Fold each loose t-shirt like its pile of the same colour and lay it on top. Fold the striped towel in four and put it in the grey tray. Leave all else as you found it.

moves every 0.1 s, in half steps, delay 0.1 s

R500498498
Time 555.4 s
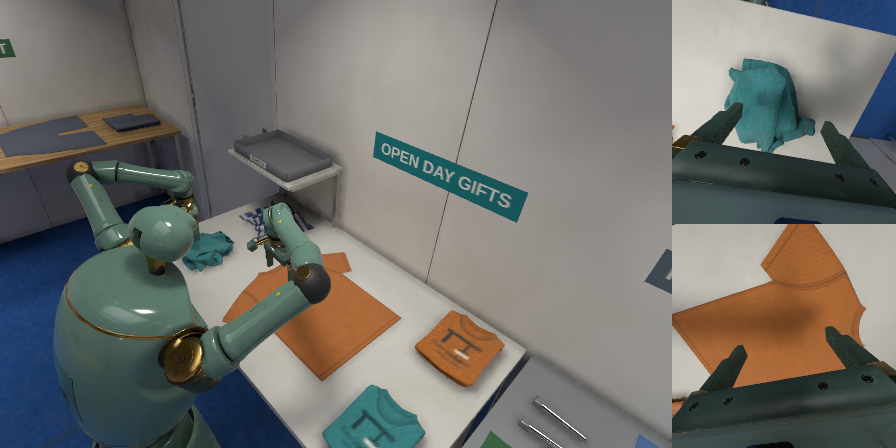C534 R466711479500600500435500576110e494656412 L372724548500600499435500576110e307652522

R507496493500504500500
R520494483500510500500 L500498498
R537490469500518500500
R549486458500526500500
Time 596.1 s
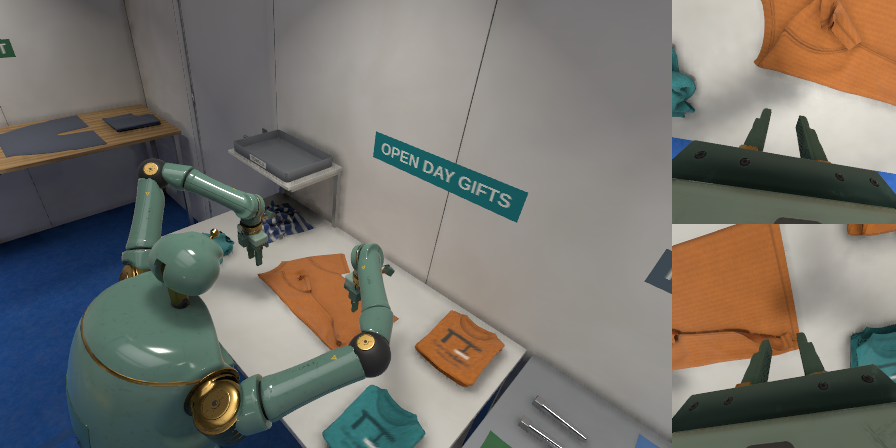C534 R529720449500600500569500427036e526671377 L443714499501600502568501427036e372638504

L455472544506480497500e446494485
L447472547506478497500e440500485
L439472548503476496500e432506484
L433472547503476494500e425510483
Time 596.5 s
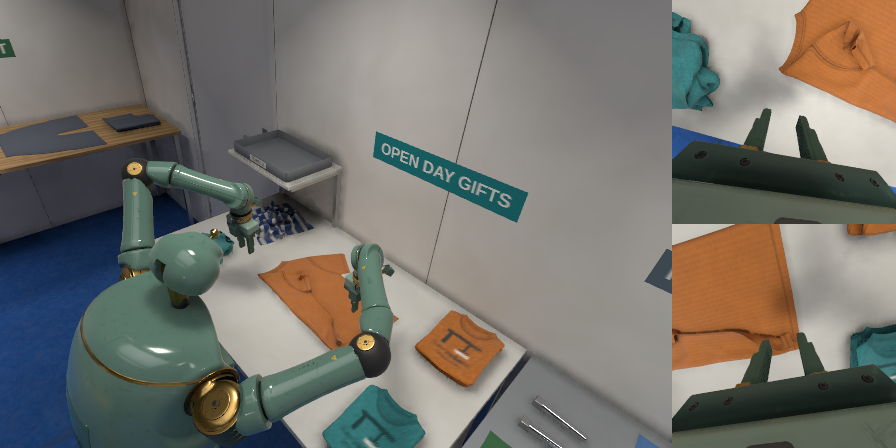C534 R529720449500600500569500427036e527671377 L434709509503600506578502437036e361638501

L426476541501474494500e423516483
L424482538499474494500e423526483
L423490532495476493500e423536483
L427496525493478491500
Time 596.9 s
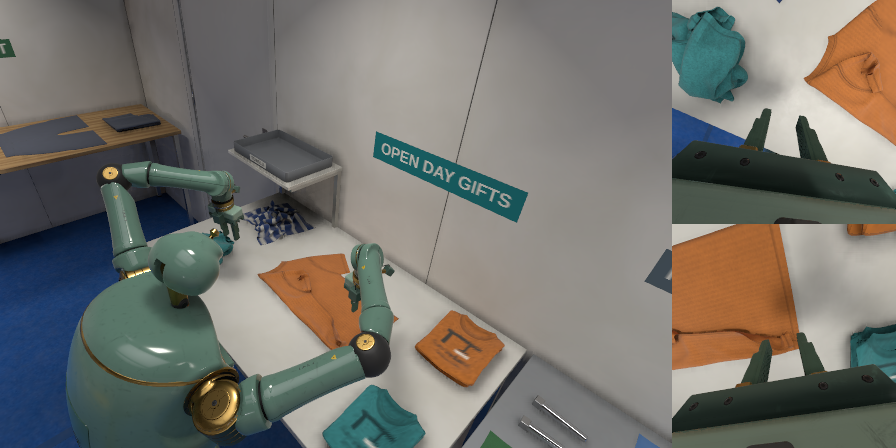C534 R529720449500600500569500427036e526671377 L419704518507599508588497453036e344642498

L432504518491480491500
L439512510489482489500
L448522504487486490500e443568499
L459528497485492490500e455576508
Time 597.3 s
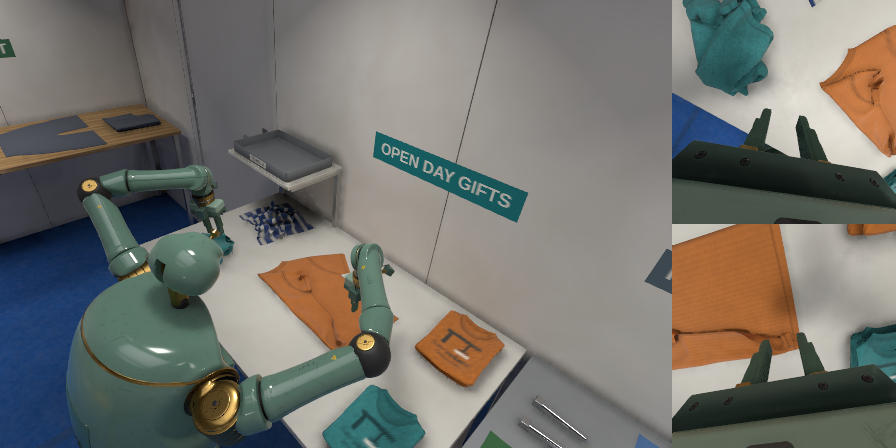C534 R529720449500600500569500427036e527671377 L405704523515599502593486467036e329653495

L473532493483496490500e467578512
L488534487483502492500e480578519
L500534484485508494500e493576525
L511532478487512494500e506572530
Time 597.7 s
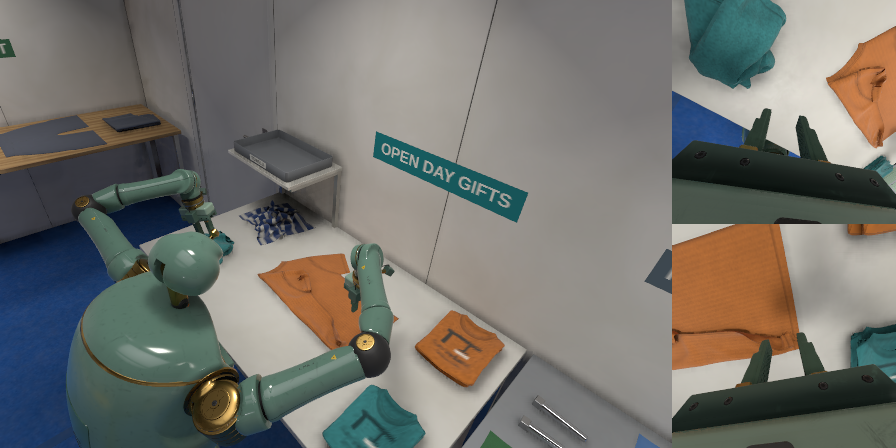C534 R529720449500600500569500427036e527671377 L399711521523597490593475472036e321670497

L521528477489514495500e514568533
L529522476494518497500e527558537
L534518478496522500500e535546540
L536512477498524502500e539534540
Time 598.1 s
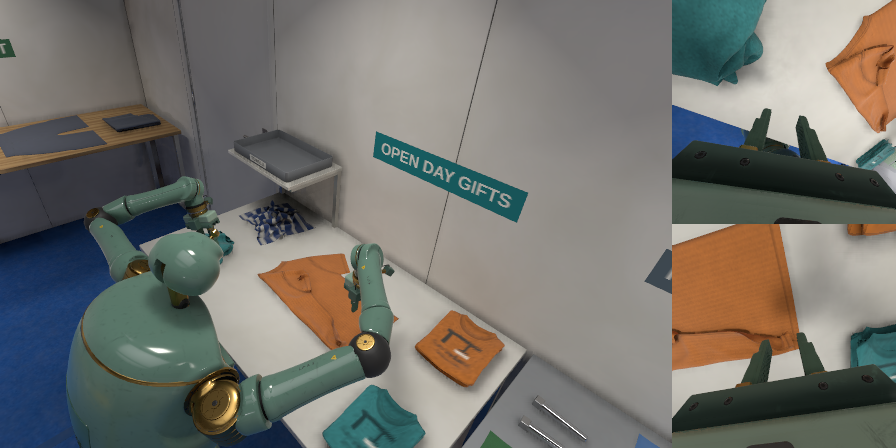C534 R529720449500600500569500427036e526671377 L403717517526595480588469465036e323684504

L536508479502524504500
Re502500500 L536502481507524505500e547516535
L532498482509524505500e546506533
Re502500500 L528492484511522507500e546492527
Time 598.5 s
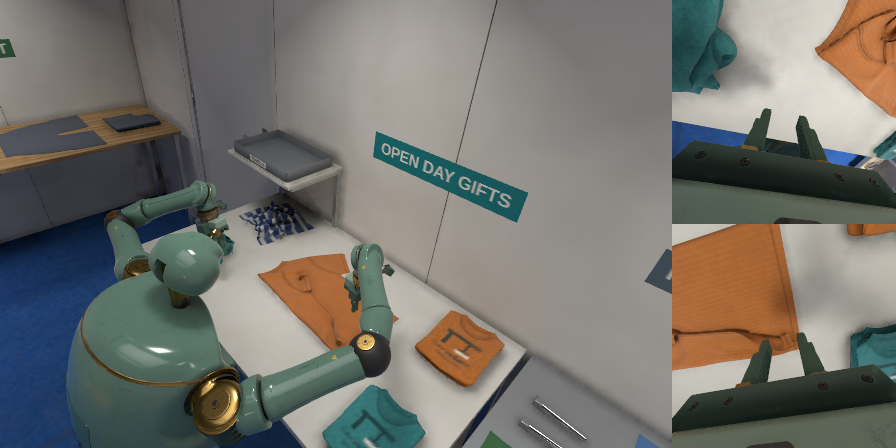C534 R529720449500600500569500427036e526671377 L411720512519595477581471449036e333690512

L525492489513520508500e541486525
L523488493515518508500e541480521
L519488494515518508500e536476518
L513486494515514508500e536474514
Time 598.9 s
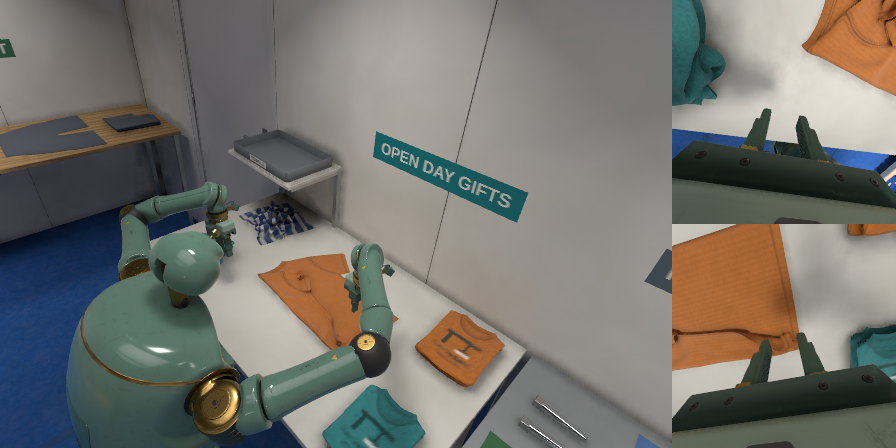C534 R529720449500600500569500427036e527671377 L417718510510598483573481435036e342687517

L512486499515512508500e528476511
L510488501515510506500e523476507
L506488501513508506500e519478506
L504490500511506505500e515482504
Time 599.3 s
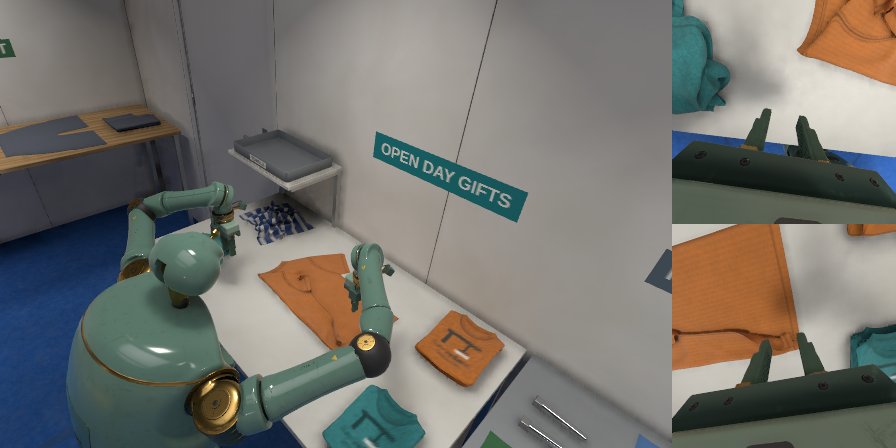C534 R529720449500600500569500427036e527671377 L419715509504600494567493426036e349682520

L504492501506504503500e510486503
L502494500504502503500e506490503
L500496500504502501500e506494499
hold
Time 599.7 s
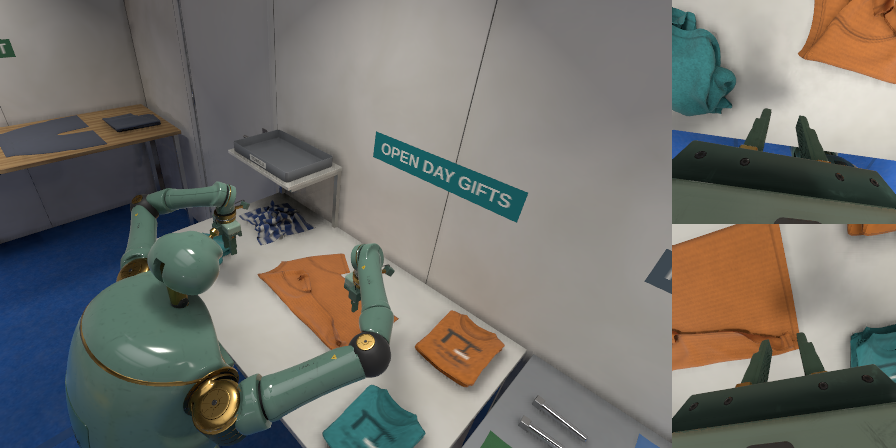C534 R529720449500600500569500427036e526671377 L420714510500600499565499424036e352679520

L498498500
hold
hold
hold
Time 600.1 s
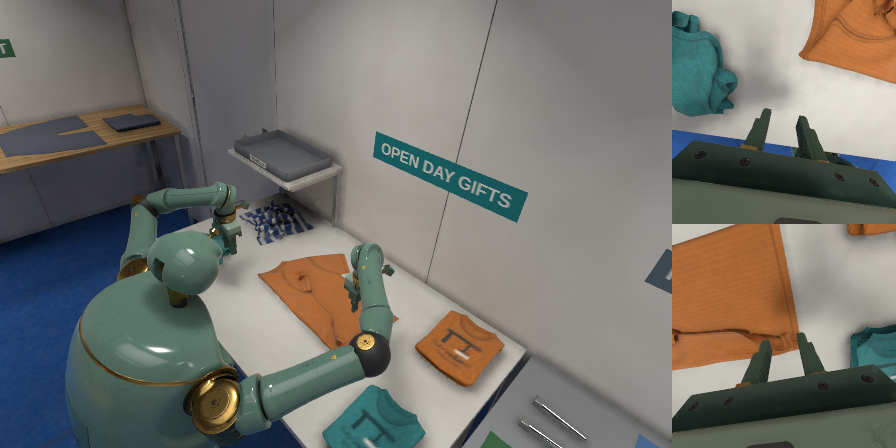C534 R529720449500600500569500427036e526671377 L420714510500600500565500424036e352679520

hold
L500498500
L502498500
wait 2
R496502497502500498500 L514504500502500498500
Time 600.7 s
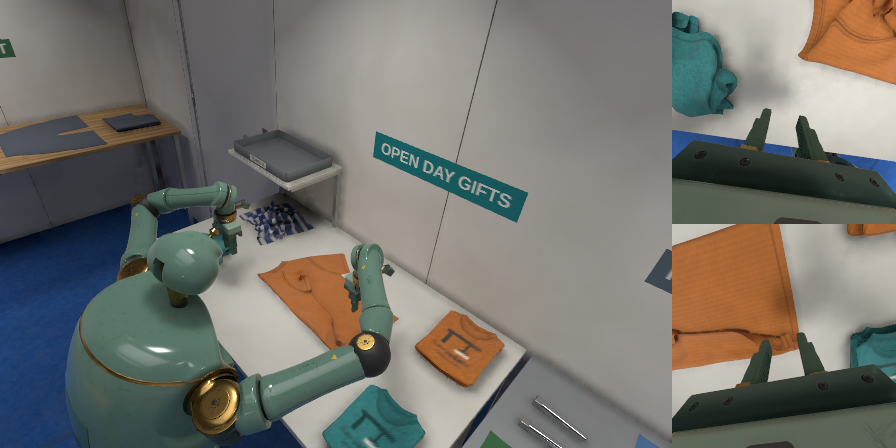C534 R529720449500600500569500427036e526670377 L421714510500600500565500424036e352678520

R489508493505500495500 L532512500503500496500
R486516488509500493500 L550520500507500491500
R482518486511500491505 L563524500509500489504
R480520484511500489500 L573528501510500487500
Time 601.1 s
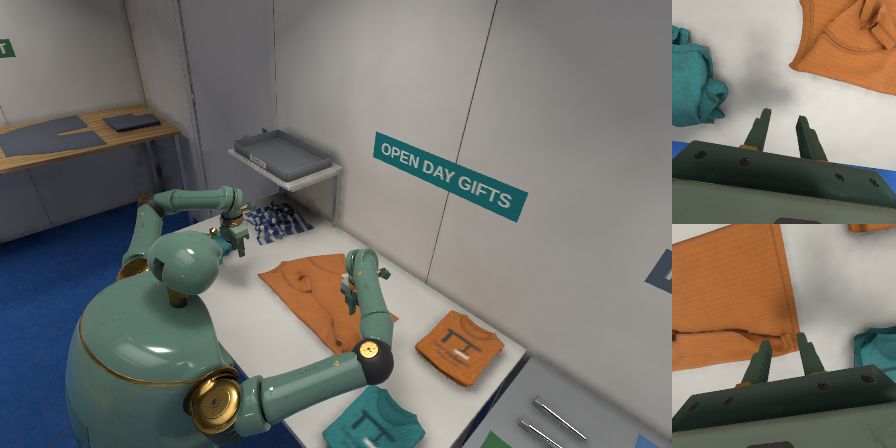C534 R527722447504600505569500427036e528672373 L429717510504600504565500424037e356679521

R478524483510500487496 L579530502510500485497
R478524483512500486500 L583532502512500484500e558508509
R476524483513500488500 L583532502512500484500e554514510
R477524481513500488500 L581530502512500484500e555520507
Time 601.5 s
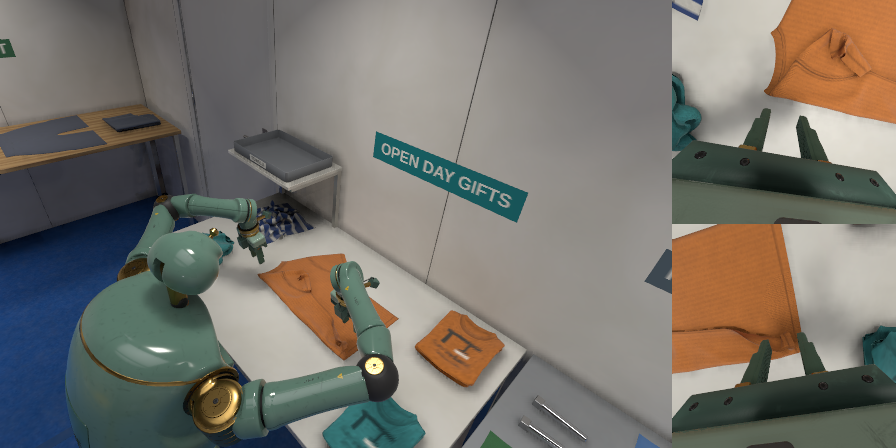C534 R522727444514598513569500427037e530676366 L445724511513598512565500424037e368681524

R478522483512500486500 L581530502512500484500e559520503
R478520483512500486500 L581528500512500484500
R475524481511500489503 L581528500512500484505
R478524483511500489500 L577530503510500485500
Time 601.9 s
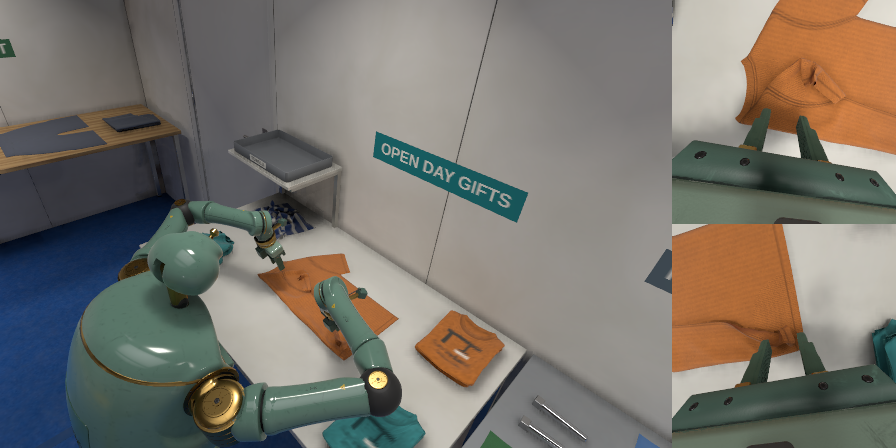C534 R517732440523595522569500427037e531679361 L463731511523595520565500424037e381685525

R480520486509500489500 L571526503510500487497
R484514488507500491500 L555520501509500489500
R489510489507500495500 L540514499507500491500
L522506499503500494500
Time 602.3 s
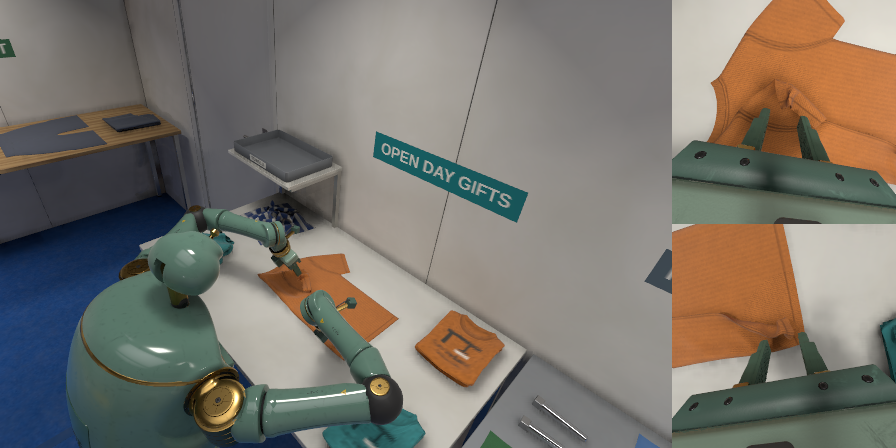C534 R514737437530591528569500427040e532682358 L476737512530592526565500424039e392690524

hold
hold
hold
R498500498
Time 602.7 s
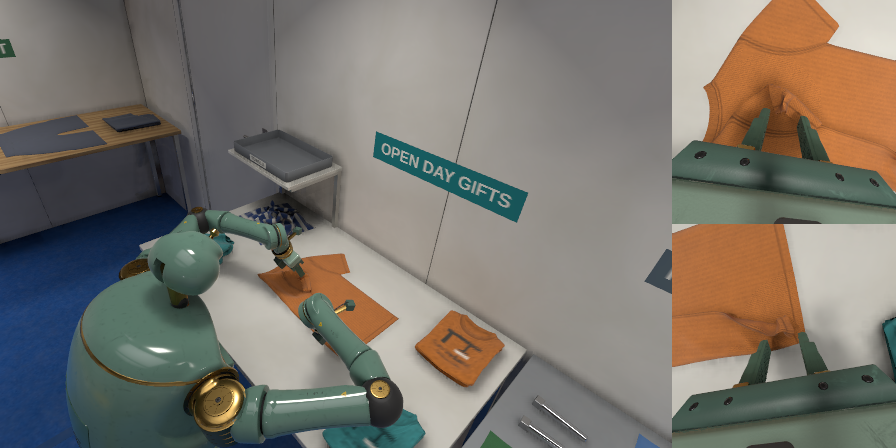C534 R513737437530591529569501427040e532683357 L478737512532591527565500424039e393692523

hold
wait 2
R502504504500500498500 L502506502
R507510505 L505512505
R511518509 L507522507
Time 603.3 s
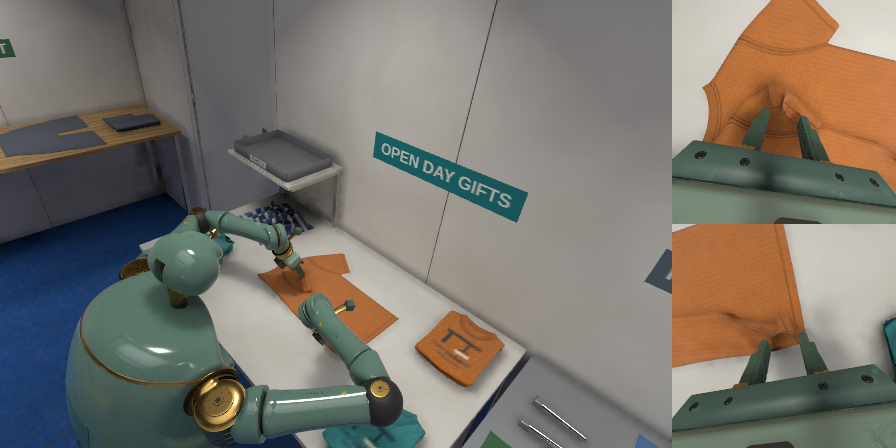C534 R514738437531591529569500427040e532683358 L479738512532591527565500424039e393692523

R516524512 L511528509
R516526514 L511530509
R514526514500500498500 L511528511502500500500
R511520511 L509524507
